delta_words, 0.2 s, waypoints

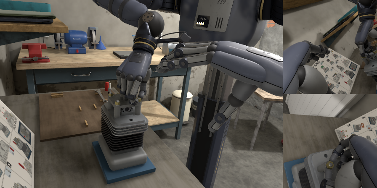R 6 233 527, 0 100 1, -37 1 -93, 8, tips 18 31 106, 18 64 108, 7 43 71, -10 41 62, -22 39 56. L 90 120 320, -51 76 40, 60 65 -47, 96, tips 15 12 123, 21 -106 124, 4 -107 125, -13 -107 121, -28 -103 103. Base. Camera 1286, 3 36 93, 100 -7 0

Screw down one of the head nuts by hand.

R left 1 up 1 near 2 ccw 23 open 1t499500501i500500500m500500503r500500503l501499502 L right 0t500499501i500500500m500501500l500498500 B500500500
